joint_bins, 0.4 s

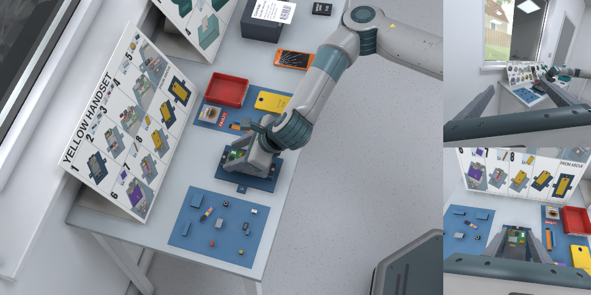R joints 79 28 -83 106 -135 88 80, 721 -102 53, 60 -4 -80, -7 -100 0, 57. L joints 4 45 52 118 -68 79 -11, 472 464 288, 72 -69 -7, -65 -71 27, 128. Torso joints 595. Base. Camera 444 546 1407, 20 -43 -88, -96 -26 -10

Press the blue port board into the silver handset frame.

129 128 129 129 130 129 127 113 128 128 128 128 128 128 128 255 128 128 128 128
